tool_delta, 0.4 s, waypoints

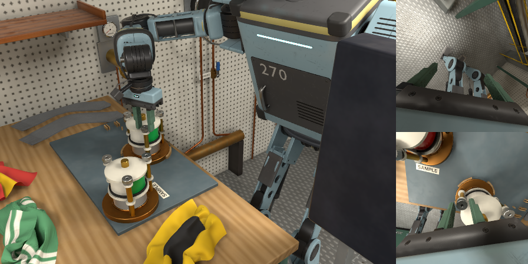R -172 540 958, -1 100 0, -89 -1 46, 33. L 369 779 803, -26 95 15, -88 -30 37, 110. Base. Camera 1487, -1 51 86, 100 3 0

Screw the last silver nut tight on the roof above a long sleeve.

R500500499500501390500 L500500500500500500500 B500500500
